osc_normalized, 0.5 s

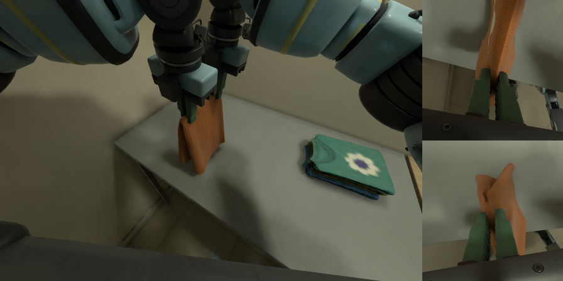R 569 31 1046, 3 10 -99, -46 -88 -11, 8. L 460 86 1046, 13 6 -99, -45 -89 -11, 8. Base. Head 6 49. Camera 210 8 1253, 66 7 -75, 10 -99 0

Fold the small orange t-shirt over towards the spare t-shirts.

[0.029, 0.105, 0.032, 0.129, -0.061, 0.114, 0.86, 0.013, 0.059, 0.023, 0.128, -0.055, 0.097, 0.86, 0.000, 0.000, 0.000, 0.000, 0.000]
